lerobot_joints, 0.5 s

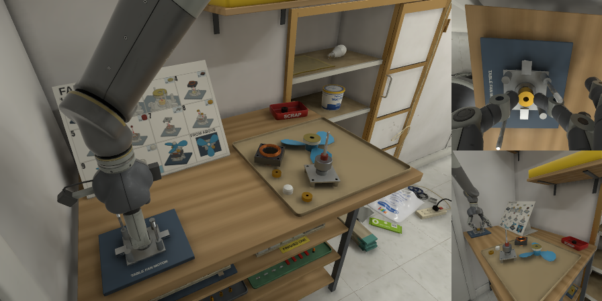R joints -44 70 3 66 -18 49 36, 544 491 53, 4 1 -100, 100 1 4, 21, tips 0 -24 175, 30 95 177, 0 20 178, -30 94 176. Torso joints 903. Base. Camera 117 463 488, 78 -32 -55, -41 -91 -5
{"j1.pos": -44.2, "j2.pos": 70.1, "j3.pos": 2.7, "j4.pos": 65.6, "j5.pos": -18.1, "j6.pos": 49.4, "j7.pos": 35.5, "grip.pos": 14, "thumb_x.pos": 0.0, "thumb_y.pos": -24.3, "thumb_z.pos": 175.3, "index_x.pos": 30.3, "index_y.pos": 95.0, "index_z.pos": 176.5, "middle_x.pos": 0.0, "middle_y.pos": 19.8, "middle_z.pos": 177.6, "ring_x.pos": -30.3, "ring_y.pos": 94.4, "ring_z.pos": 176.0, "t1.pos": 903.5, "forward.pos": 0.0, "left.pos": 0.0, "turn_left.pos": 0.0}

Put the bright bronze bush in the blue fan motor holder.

{"j1.pos": -44.3, "j2.pos": 70.8, "j3.pos": 2.7, "j4.pos": 65.2, "j5.pos": -18.0, "j6.pos": 49.1, "j7.pos": 35.6, "grip.pos": 4, "thumb_x.pos": 0.0, "thumb_y.pos": -15.5, "thumb_z.pos": 172.5, "index_x.pos": 30.3, "index_y.pos": 94.9, "index_z.pos": 176.6, "middle_x.pos": 0.0, "middle_y.pos": 6.8, "middle_z.pos": 173.1, "ring_x.pos": -30.3, "ring_y.pos": 94.0, "ring_z.pos": 175.9, "t1.pos": 903.5, "forward.pos": 0.1, "left.pos": 0.0, "turn_left.pos": 0.0}
